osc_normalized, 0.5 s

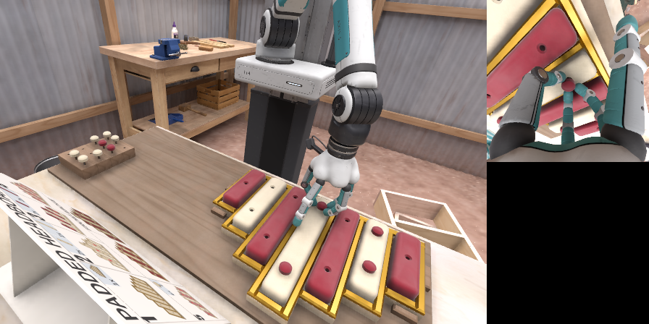R 457 370 77, 0 0 -100, 0 100 0, 23, tips 0 -19 146, 99 -32 141, 12 16 147, -11 16 146, -89 -29 145. Base. Camera 961 424 474, -73 -41 -54, -54 84 9

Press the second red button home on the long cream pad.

[-0.002, 0.000, 0.007, 0.000, 0.000, 0.000, 0.63, 0.000, -0.017, 0.000, 0.075, -0.025, -0.061, 0.007, 0.008, 0.000, -0.007, 0.008, 0.000, -0.107, -0.033, -0.065, 0.000, 0.000, 0.000]
